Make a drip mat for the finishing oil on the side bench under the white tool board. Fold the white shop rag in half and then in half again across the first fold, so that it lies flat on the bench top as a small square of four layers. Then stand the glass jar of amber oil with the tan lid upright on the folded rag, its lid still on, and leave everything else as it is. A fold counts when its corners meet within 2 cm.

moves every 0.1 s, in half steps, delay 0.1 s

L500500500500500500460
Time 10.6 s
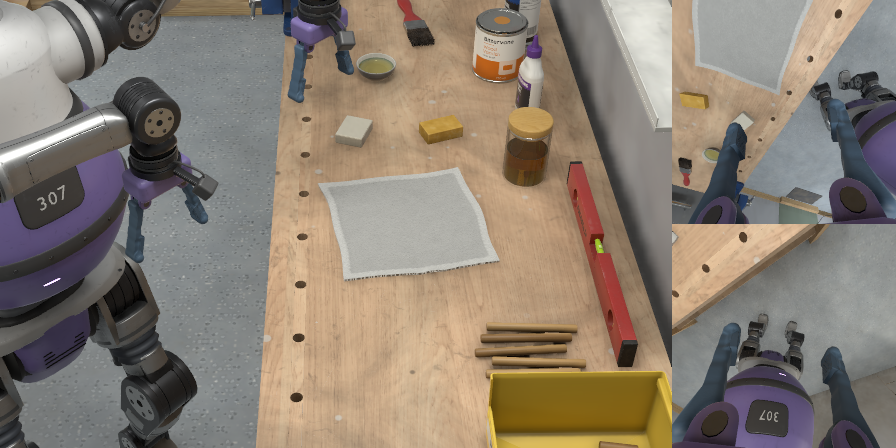C540 R437737524500600500430500429100e369687482 L490727608500600500430500429100e462671683

L498518510500494500460
L495548526500486500460
L492572538502478501500
L491584541503476499460e493552536
L490588539503474499474e487534529
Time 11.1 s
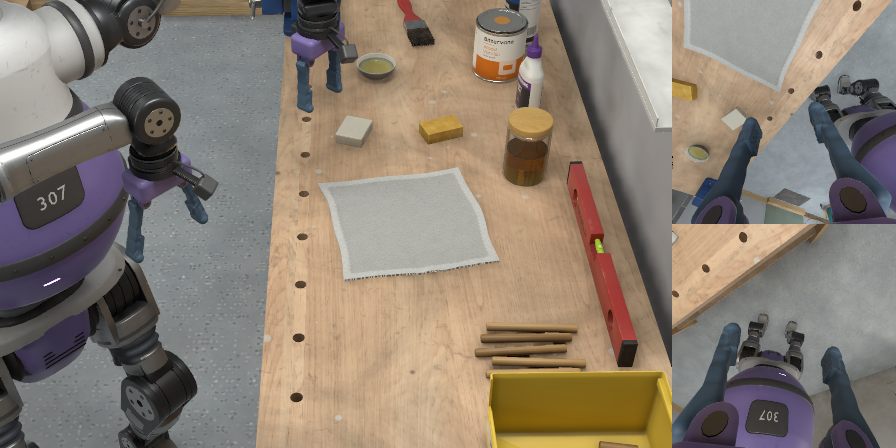C540 R437737524500600500430500429100e369687482 L489739614500600501440500420050e462678688

L489590534503474499500e487512519
L494594521503474499500
L500596504503474499500
L505576487502478501500
L507544475502484501500
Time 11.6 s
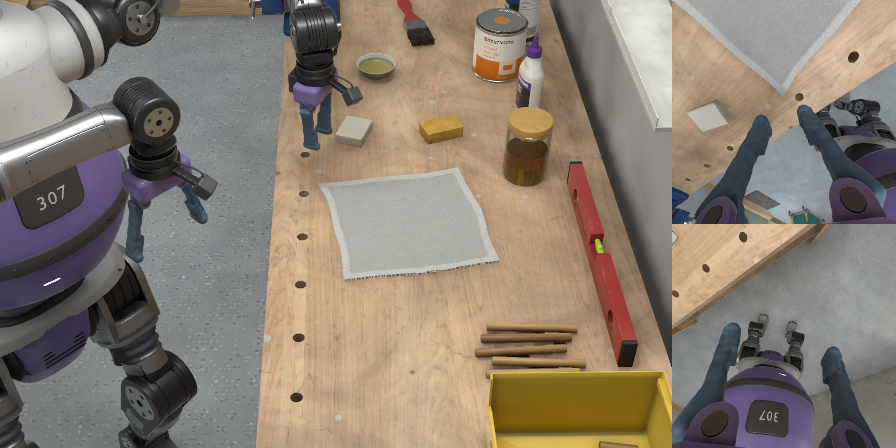C540 R437737524500600500430500429100e369687482 L488765619500600503461502408034e462686691

L509524471501488498500
L510520472501490498500e517658489
L510520472500490500500e510664474
L514520456500486500500
L520520430503480499500e527614416
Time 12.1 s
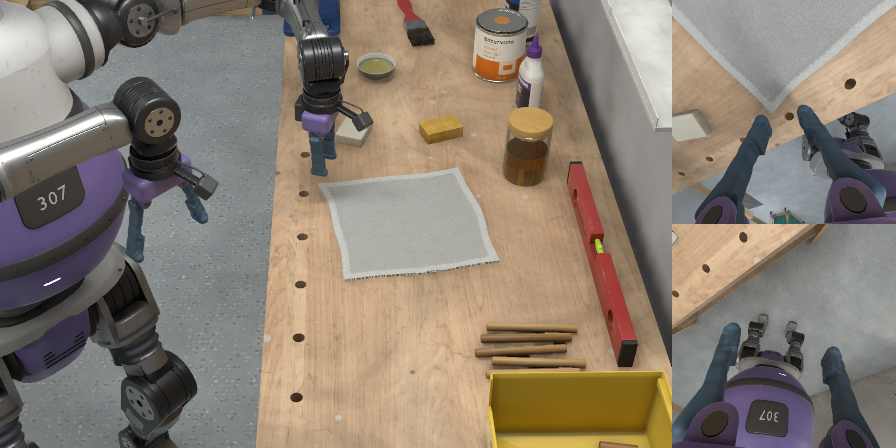C540 R437737524500600500430500429100e369687482 L490771612500600503471503404034e469721688

L523516410503476499500e539574401
L525512405503476499500e541536402
L527508405501474498500e539512406
L525506405501474498500e536496409
L527504405501474498500e534484410
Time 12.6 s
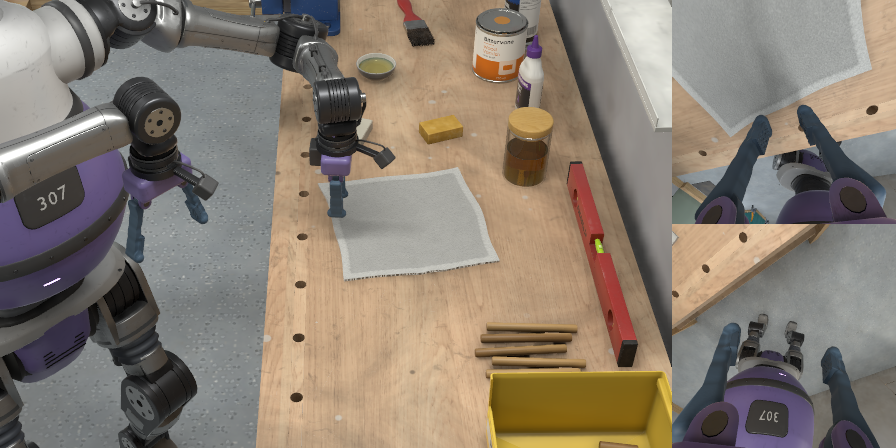C540 R437737524500600500430500429100e369687482 L497775586499600505495505400034e478739662

L527502405501474498500e529478411
L526502414500476500500e519486415
L521500427498480499500
L514502452498486499500
L506502479498492499500
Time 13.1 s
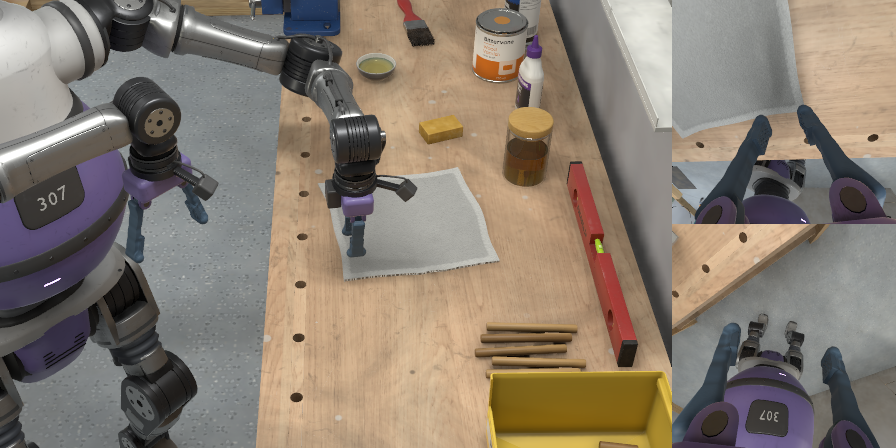C540 R437737524500600500430500429100e369687482 L503776563499600507517507402034e485736637

hold
hold
hold
hold
L503532499
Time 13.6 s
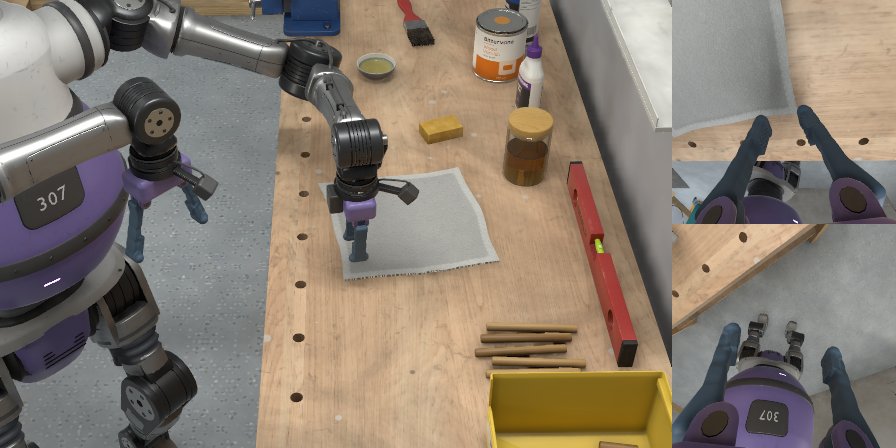C540 R437737524500600500430500429100e369687482 L504776562499600506519506402034e485736635

L503560497
L503560497
L503544499
L500528500
L498514499
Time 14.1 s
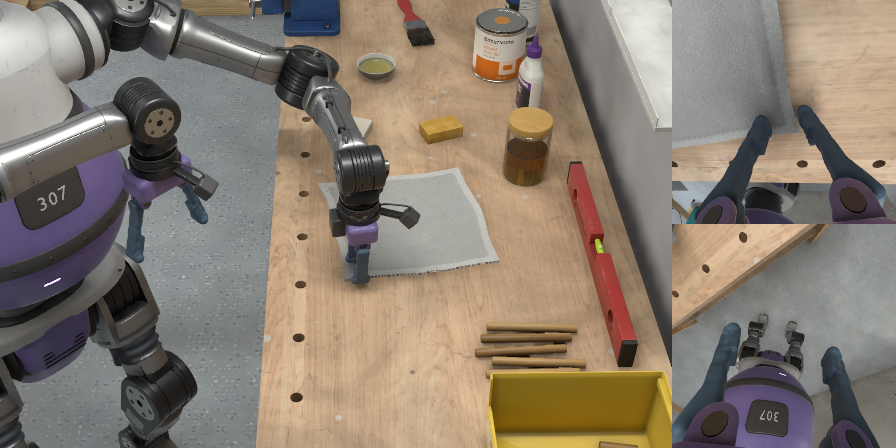C540 R437737524500600500430500429100e369687482 L505788561499600506519506402034e483740635

L500506500
L500504500
hold
hold
L500504500500500500466
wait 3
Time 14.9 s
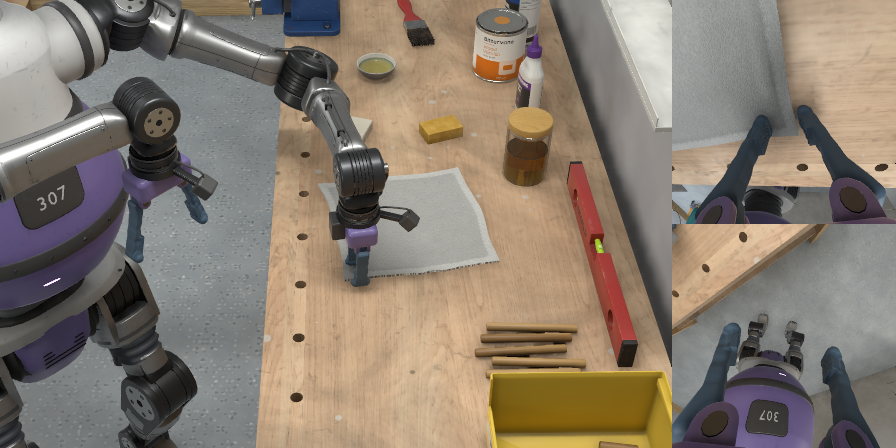C540 R437737524500600500430500429100e369687482 L505789561499600506519506402027e483741634

hold
hold
L499490504496500499500
L497470509492500499500
L496452522485500499500
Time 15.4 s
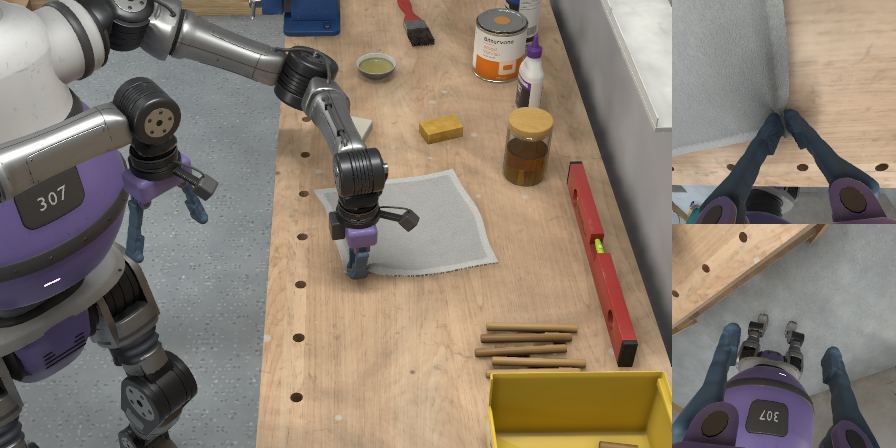C540 R437737524500600500430500429100e369687482 L505789562499600505519505402003e483741636

L494440540480500497500
L488442555476500495500e495470599
L486456567476500495500e485464614
L485470575475500497500e474454622
L483482579475500497500
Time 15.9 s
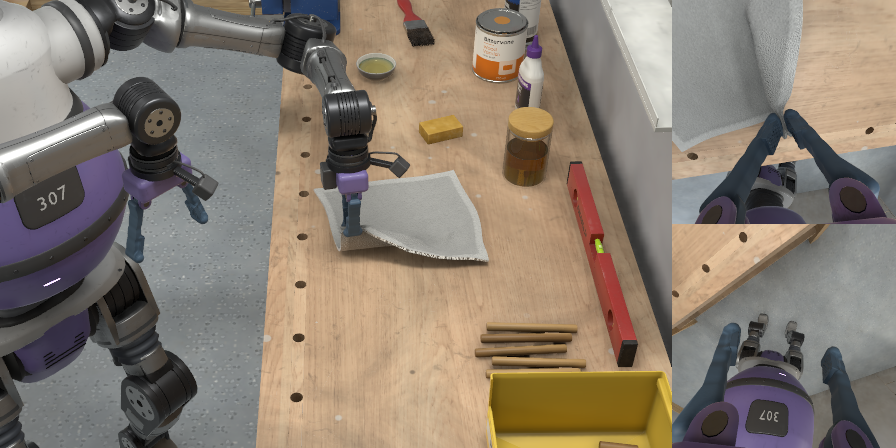C540 R437737524500600500430500429100e369687482 L502775574504599486519486403003e481734658

L483494579475500497500
L483506579477500498500
L483516579478502496500
L485524575476502495500
L488530568476500495500e447390540
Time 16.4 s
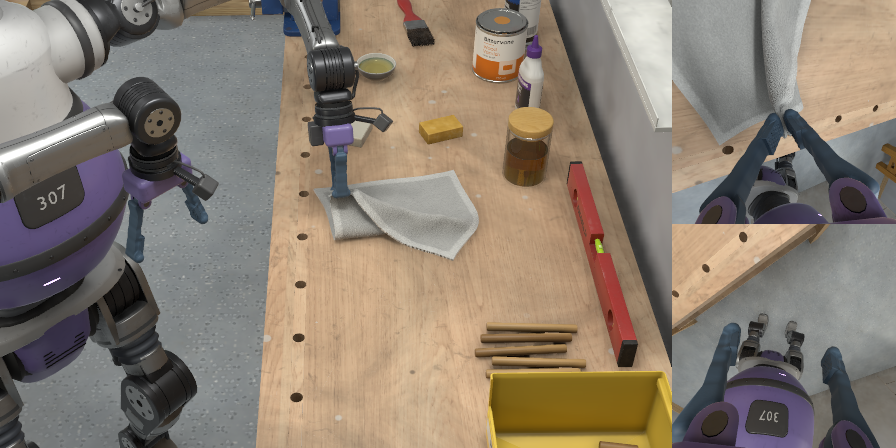C540 R437737524500600500430500429100e369687482 L498774594506594467518466408003e468708690

L491532554480498497500
L496526535486498497500
L499514515
L501502503
hold
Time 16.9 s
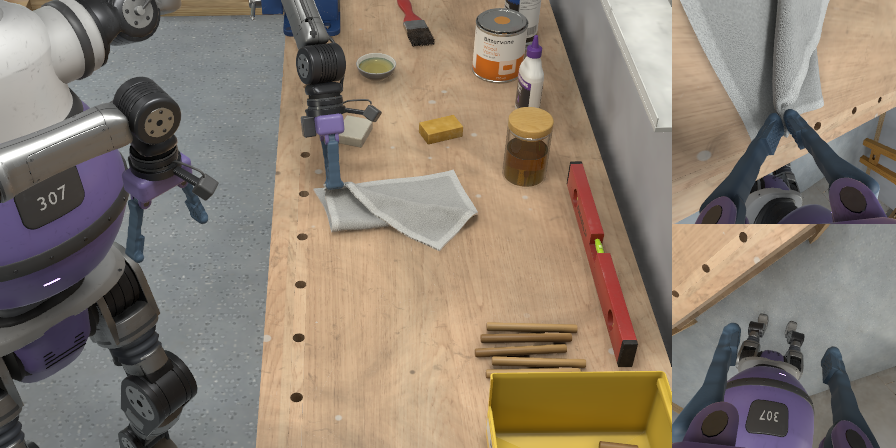C540 R437737524500600500430500429100e369687482 L495781608510587451517450415003e459691696

L500500500
hold
L498502506
L498504512
L498514510
L499524502498500499527
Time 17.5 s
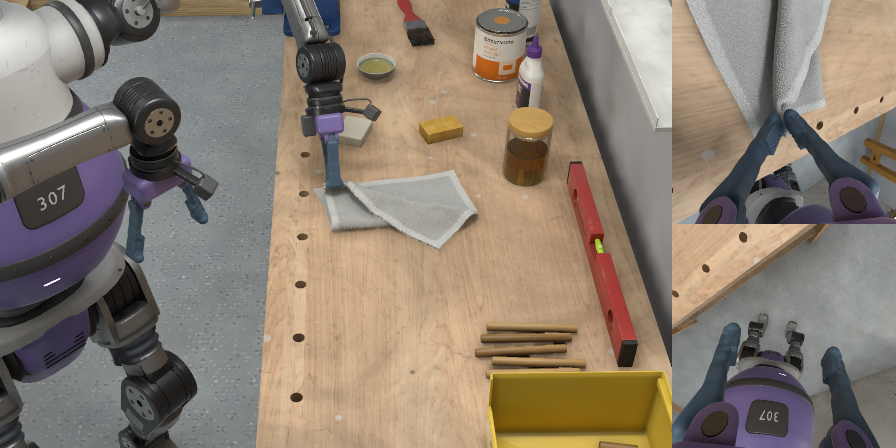C540 R437737524500600500430500429100e369687482 L494782610510587452517451415003e458690696

L500520500
hold
L500500500
L500498500
L498490512
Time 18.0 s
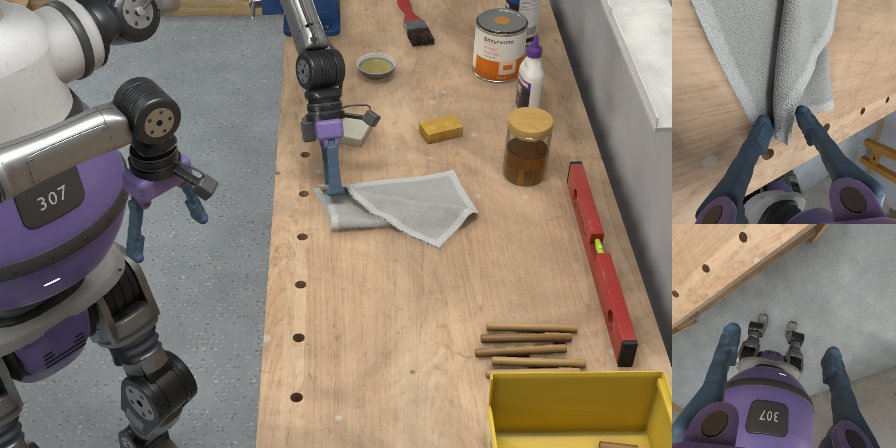C540 R437737524500600500430500429100e369687482 L494785610510587451517450415030e459691696

L498480523502502501504
L515470512509512499500
L538464491518524498500
L559472467523532496500
L571486452527536495500
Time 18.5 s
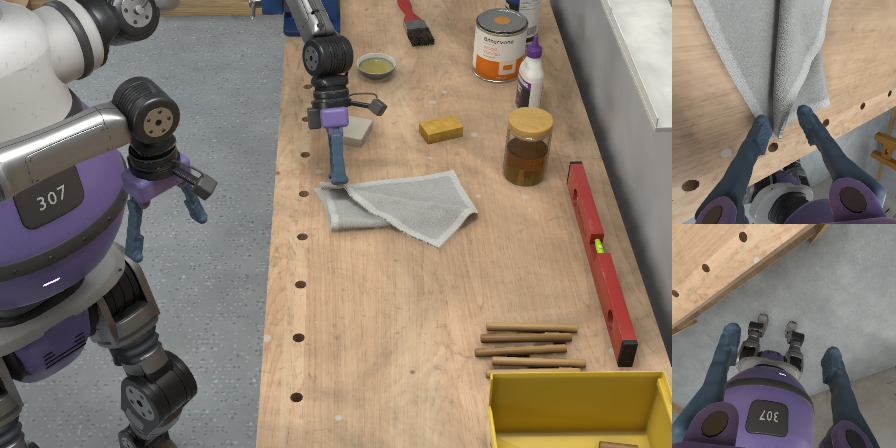C540 R437737524500600500430500429100e369687482 L498779612506590456508456411034e459691696

L576496445528536493500
L577498443529534492500
L575502441529534492500
L576504439528536493500e555586369
L575504436530536494500e550546361
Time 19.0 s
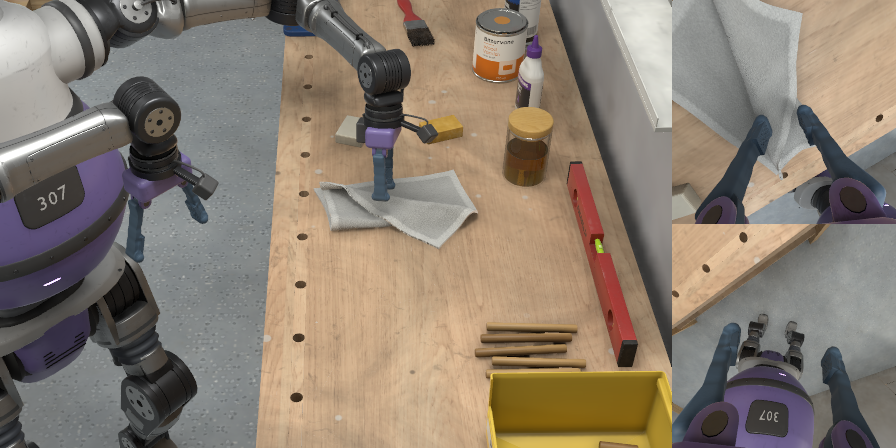C540 R437737524500600500430500429100e369687482 L518777597500598480474480405034e476726676

L574504438529536492500
L563504446525532490500
L550502459520524492500
L530502477513514494500
hold
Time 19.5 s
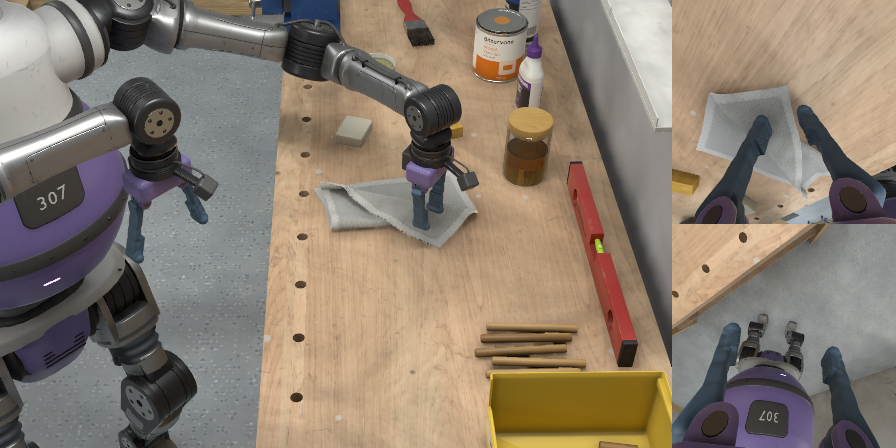C540 R437737524500600500430500429100e369687482 L535778583501600501447502415034e485732643

hold
L501500503
hold
hold
L501526503
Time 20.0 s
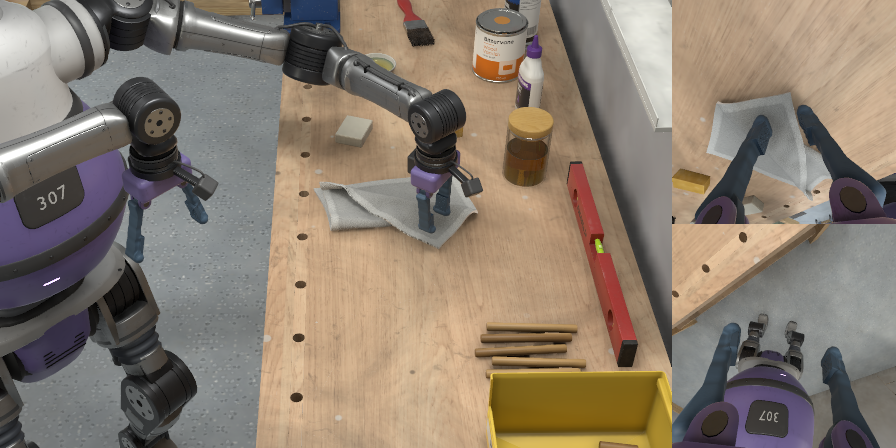C540 R437737524500600500430500429100e369687482 L537778582503600505444506417034e486732641

L500548506
L500550504500502500500
L501538503
L500524500
L500514500500500500466
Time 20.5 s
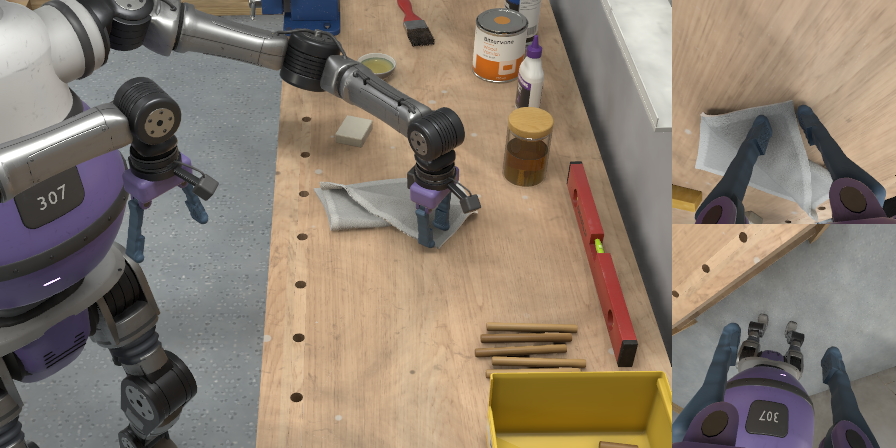C540 R437737524500600500430500429100e369687482 L538788582504600505444506418034e484735641

hold
hold
hold
hold
hold
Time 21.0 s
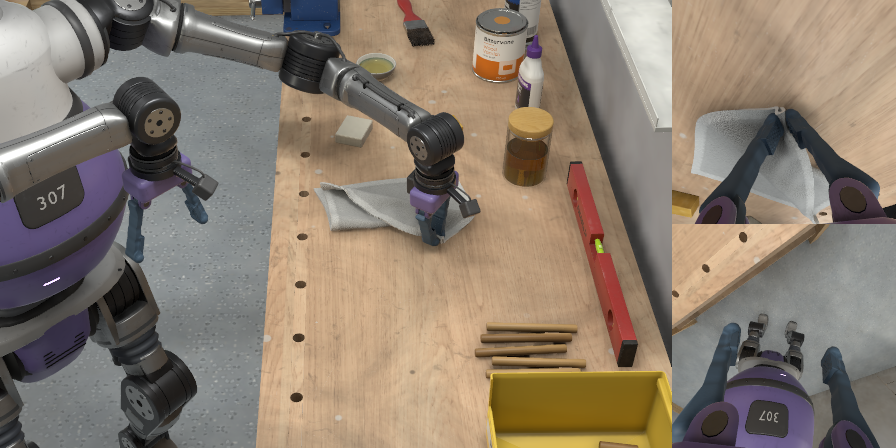C540 R437737524500600500430500429100e369687482 L538789582504600505444506418004e484736641

L500498500497498501500
L500482504493490502500
L502460511486480503500
L506442524477472504500
L511438538473464505500
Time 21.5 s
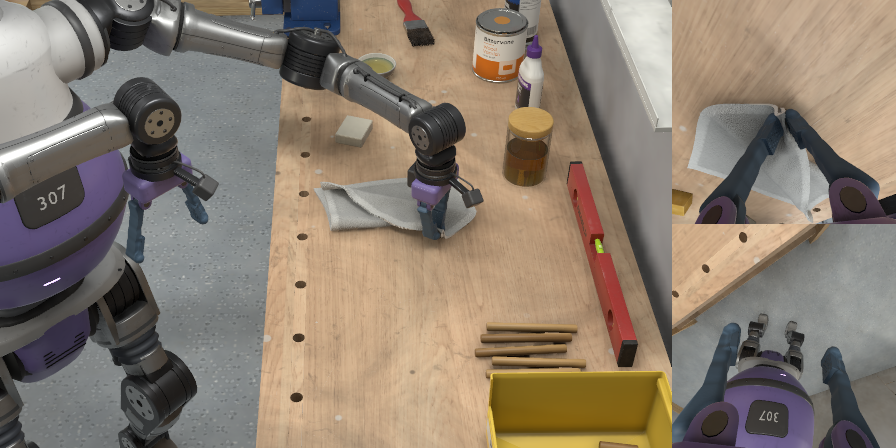C540 R437737524500600500430500429100e369687482 L538785583502600500450501413003e484735644

L516448553472462507500
L519460563472462507500
L521476570472462507500e477478583
L521490574470462506500
L521504574470462506500
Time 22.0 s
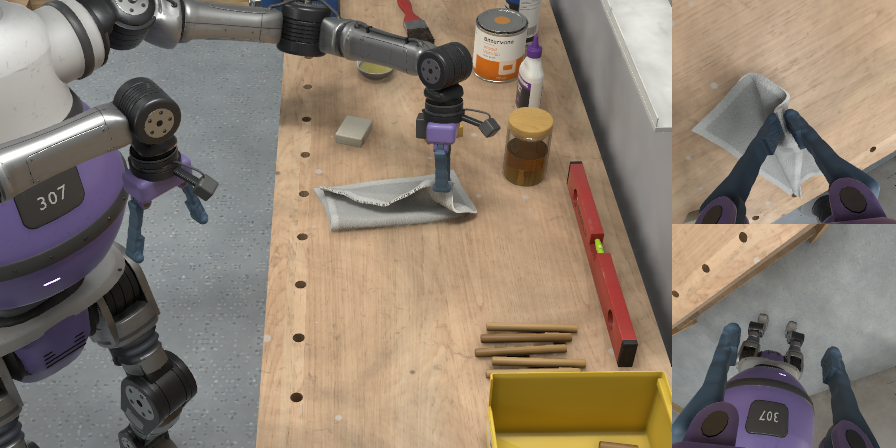C540 R437737524500600500430500429100e369687482 L542773596502597476480477405003e480730664

L523516570472462507500
L520524561474466505500
L515528546479472505500
L508518524489484502500
L504506508
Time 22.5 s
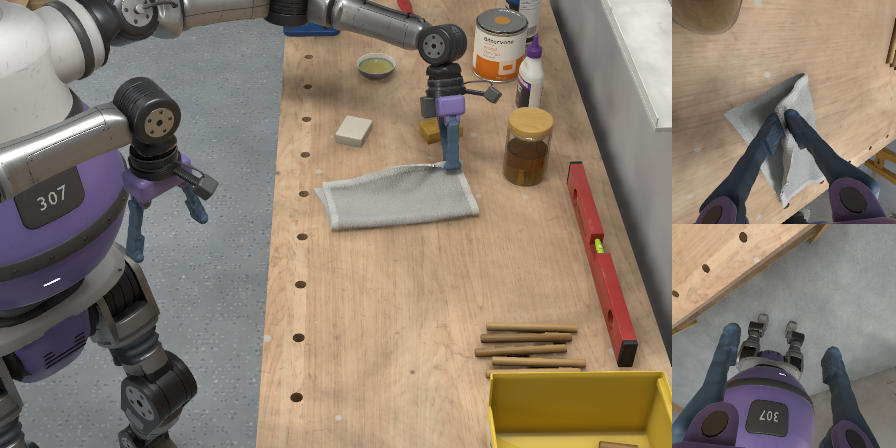C540 R437737524500600500430500429100e369687482 L547776615509588454514453413003e473725681

hold
hold
hold
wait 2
L499502497
hold
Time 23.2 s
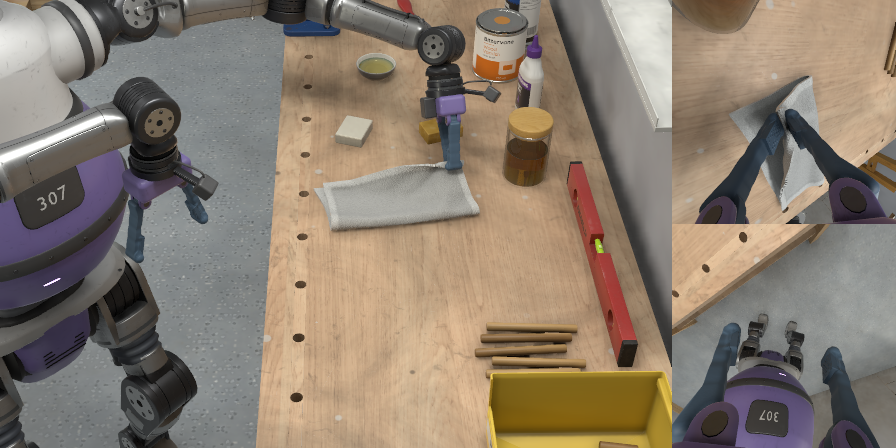C540 R437737524500600500430500429100e369687482 L548778617510587451517450415003e472724682

hold
hold
L499500515
L498502527
L499502532
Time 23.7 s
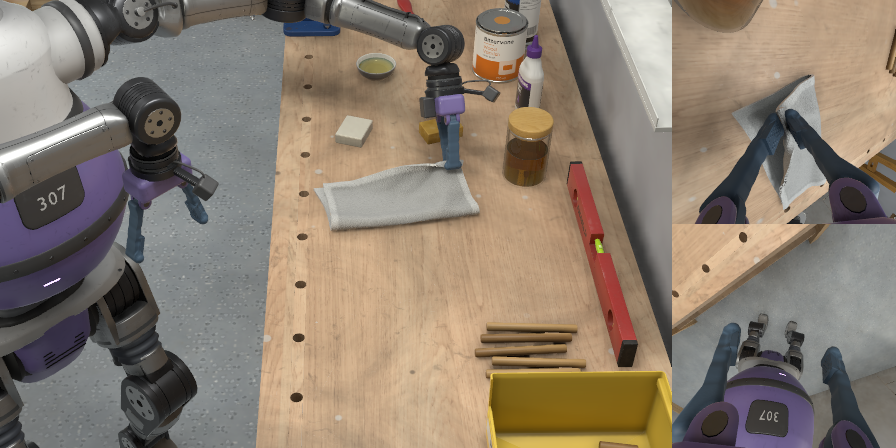C540 R437737524500600500430500429100e369687482 L548778618510587452517450415003e472724683

L499504532
L499514519
L500526506
L498532499
L500530500500500500526
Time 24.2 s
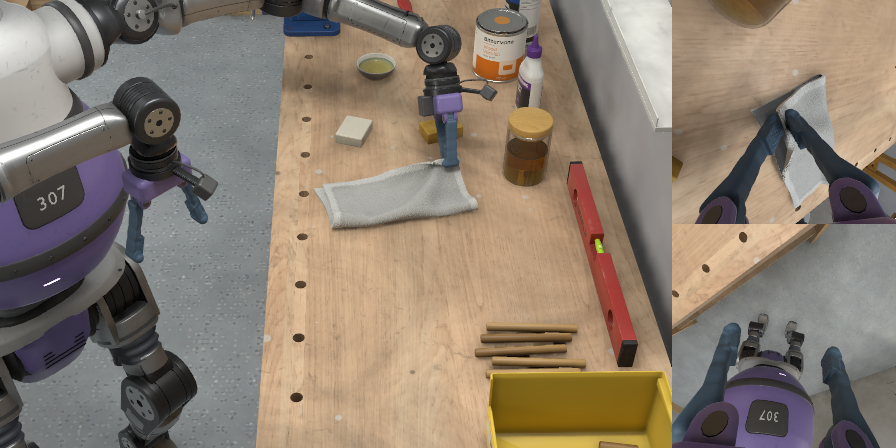C540 R437737524500600500430500429100e369687482 L547782624510587451517450415003e470721685

L500518500
hold
hold
L499498502
L497490514
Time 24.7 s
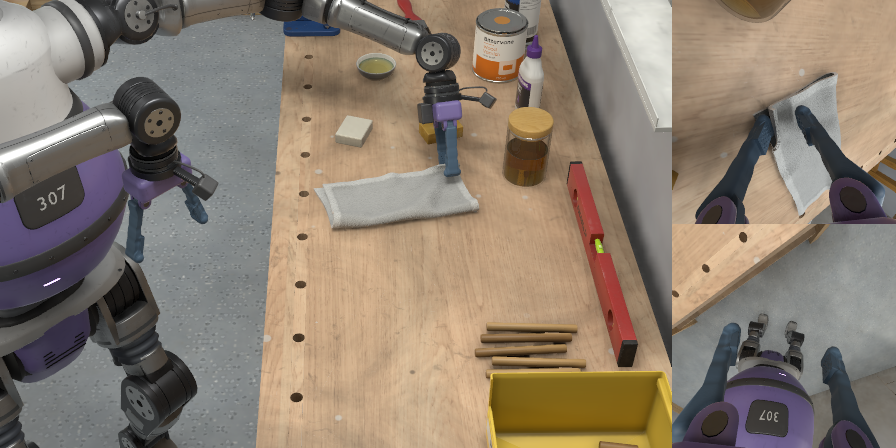C540 R437737524500600500430500429100e369687482 L547785624510587451517450415030e470723685

L493480525500502500510
L482470521506516496500
L468466505512530492500
L454472491516540491500
L443480481517546489500
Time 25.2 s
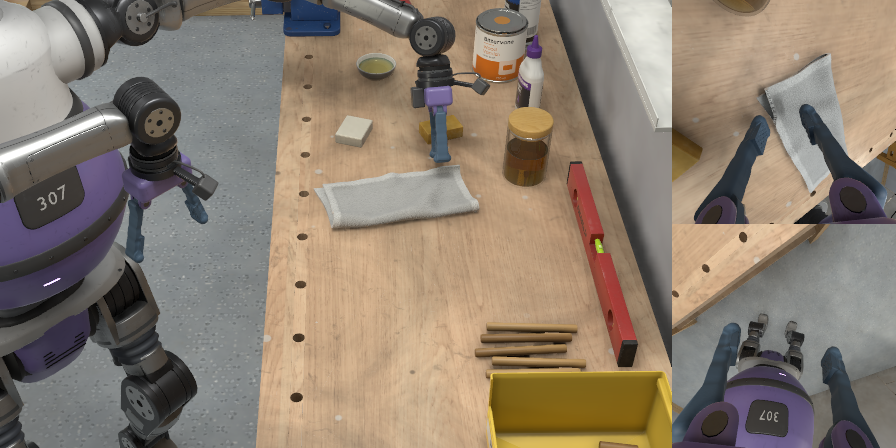C540 R437737524500600500430500429100e369687482 L542779627507589455502455411040e469715688

L441488476517546489500
L440492473519546490500
L440496471517548489500
L440496471517548489500
L440498471519546490500
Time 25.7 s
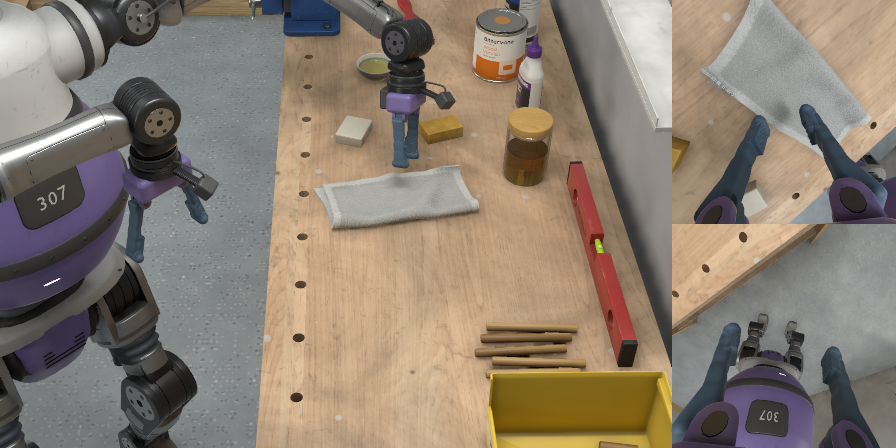C540 R437737524500600500430500429100e369687482 L525776620500595470457473414040e468708690

L444500468517546489500
L444502468517546489500
L444502468517546489500
L444502468517546489500
L444502468519546490500
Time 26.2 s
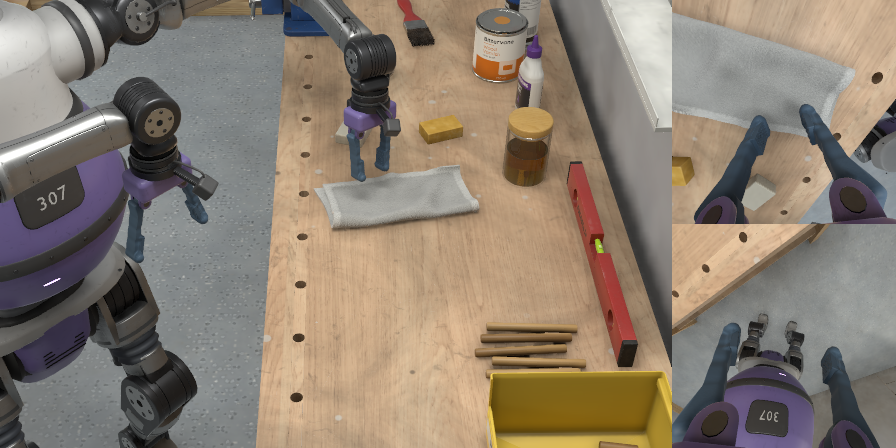C540 R437737524500600500430500429100e369687482 L509776612501599487421493439040e469713689

L444504468519546488500
L445504469517546489500
L455502472514538490500
L465502479511528493500
L481502489506516496500
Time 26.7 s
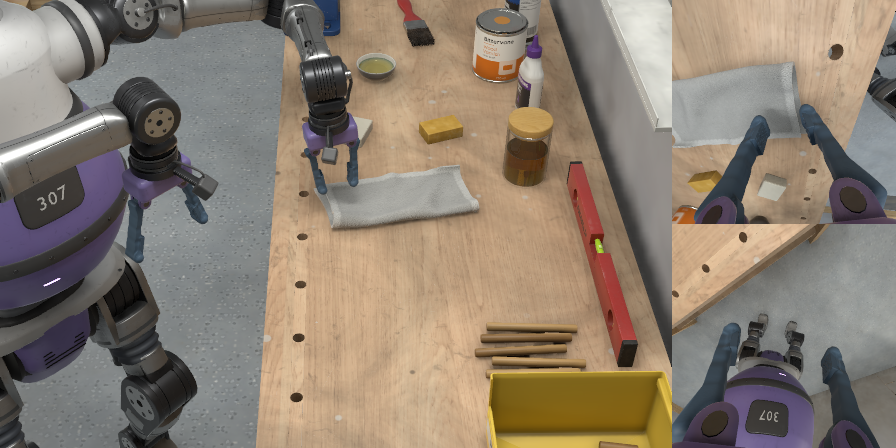C540 R437737524500600500430500429100e369687482 L495777604510600501404509475040e472727682

hold
hold
hold
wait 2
L499500502
hold
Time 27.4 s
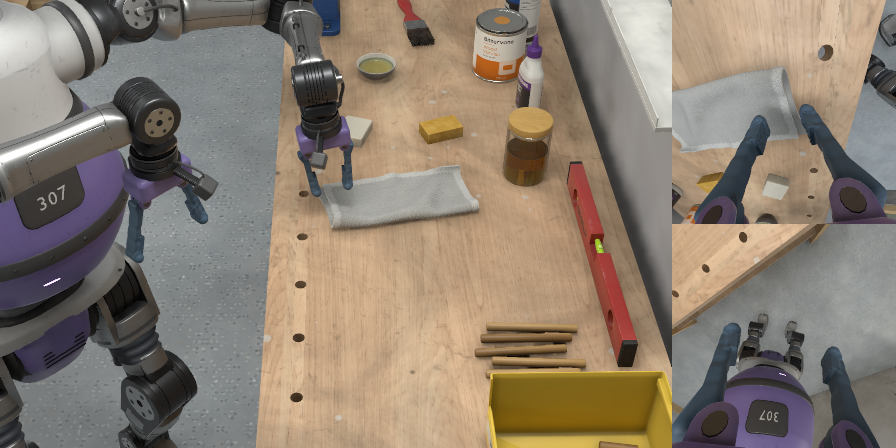C540 R437737524500600500430500429100e369687482 L494777603511599502403511479040e472729680

hold
hold
L503528503
L505552504502502501500
L505552504
L503540503
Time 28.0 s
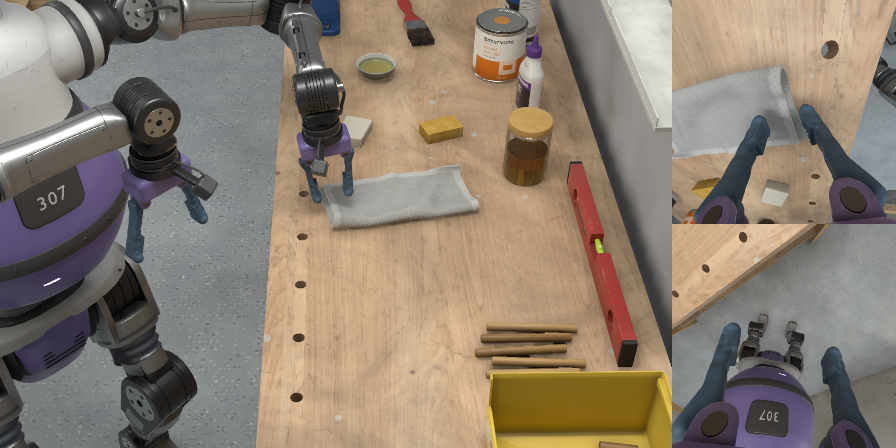C540 R437737524500600500430500429100e369687482 L494783603510599502403511480040e472730680

L500526500
L500514500
L500506500
hold
L500504500499500502460
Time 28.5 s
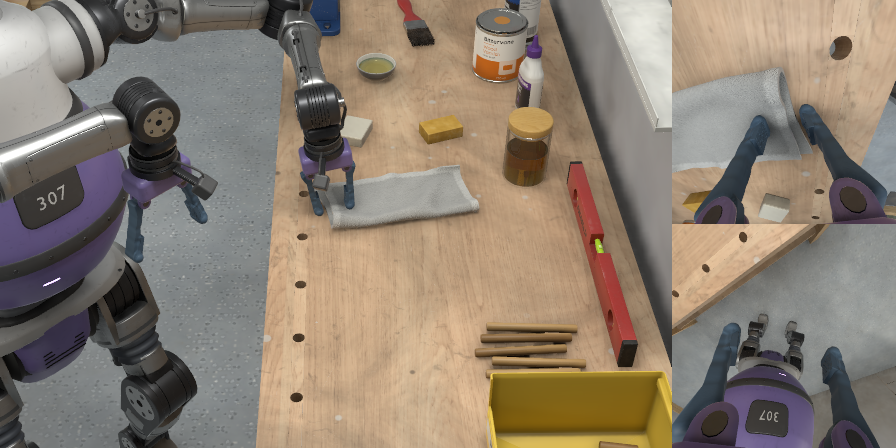C540 R437737524500600500430500429100e369687482 L494789604511599503403511480040e471732680

hold
hold
hold
hold
hold
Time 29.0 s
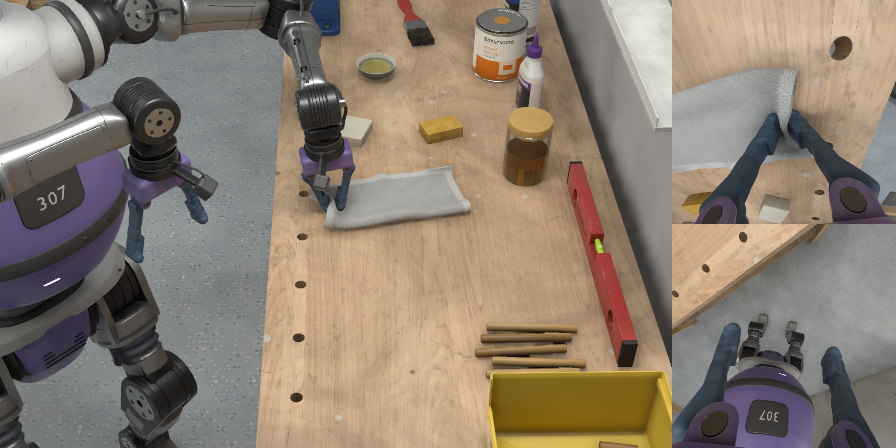C540 R437737524500600500430500429100e369687482 L494789604510599502402510480005e471731681

L502498501
L506480502498500506500
L512458502497500514500
L528442506497500520500
L544438508495500524500
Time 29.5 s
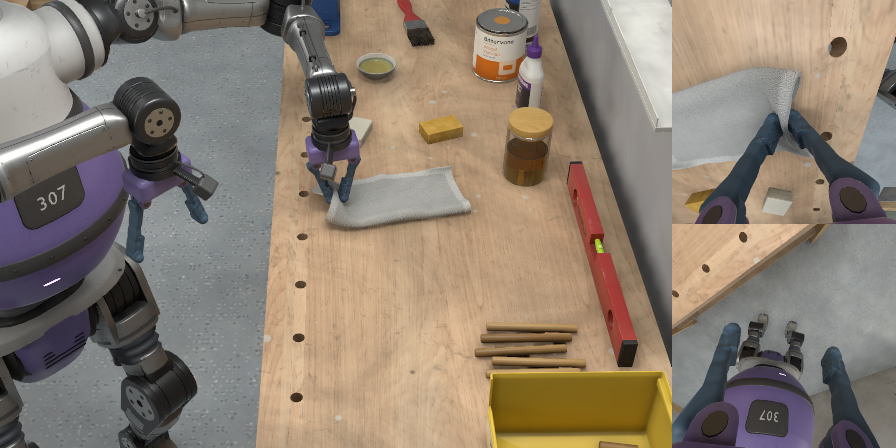C540 R437737524500600500430500429100e369687482 L496783604503600501402503480005e472730681

L560448512495500526500
L570462513495500526500
L577480516495500526500
L579496517495500526500e527510446
L579512517497500525500e529500440
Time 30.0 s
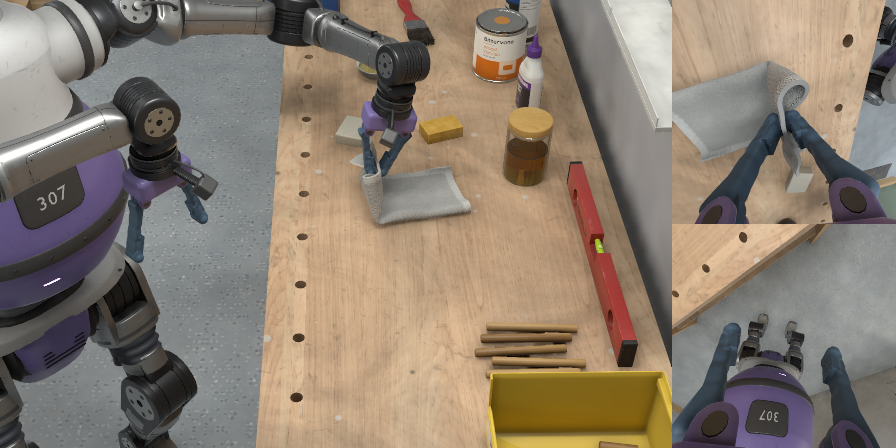C540 R437737524500600500430500429100e369687482 L515772608478597495405477481004e476732673

L578524514496500522500e531492433
L566532512497500520500e527496429
L547534511498500516500
L523524507
L507510503
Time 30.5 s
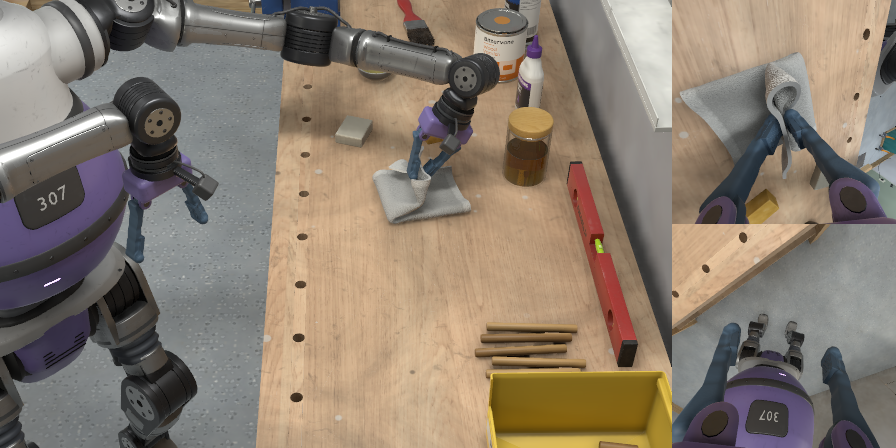C540 R437737524500600500430500429100e369687482 L532779611458590491411457482004e483731654

hold
hold
hold
hold
L500500500
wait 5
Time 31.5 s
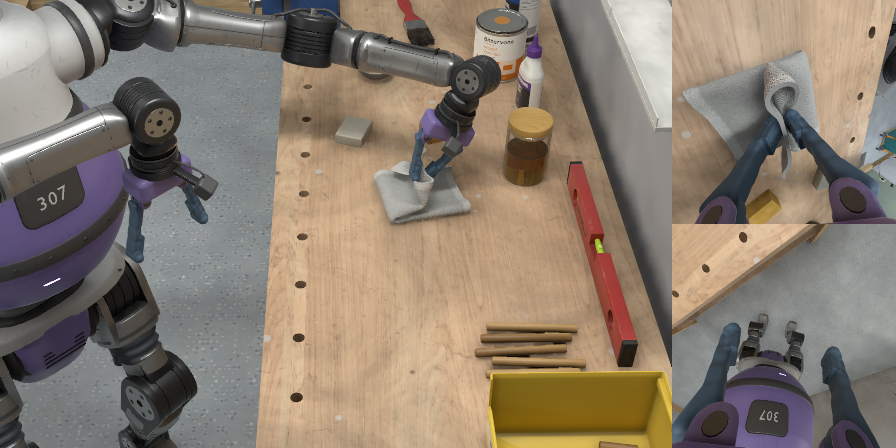C540 R437737524500600500430500429100e369687482 L532779611459591492411458482004e484731653

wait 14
L521502508
L536504513
L524506509
L509508503500500500534
L502506501
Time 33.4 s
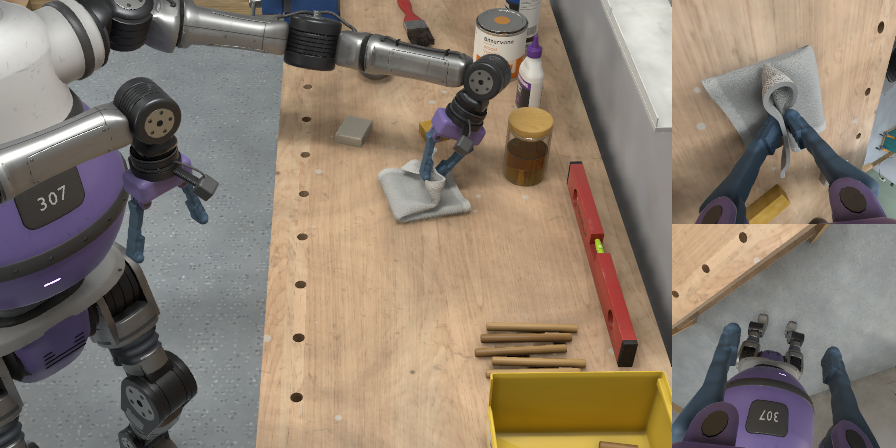C540 R437737524500600500430500429100e369687482 L537780613459591492411458482004e485730648

hold
hold
hold
hold
L500500500501500496500
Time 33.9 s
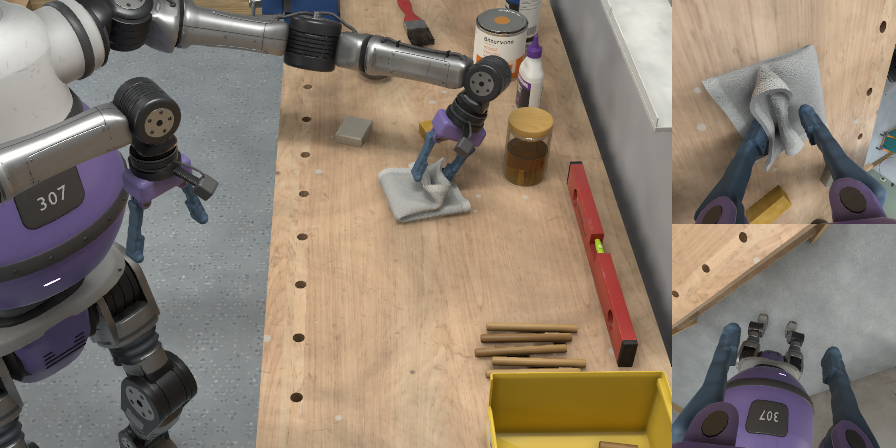C540 R437737524500600500430500429100e369687482 L537781613458591492411458482038e485730647

L504504501506500479500
L509508505508500460500
L515508512508500456500
L522506517507500458500
L530504524506500468500
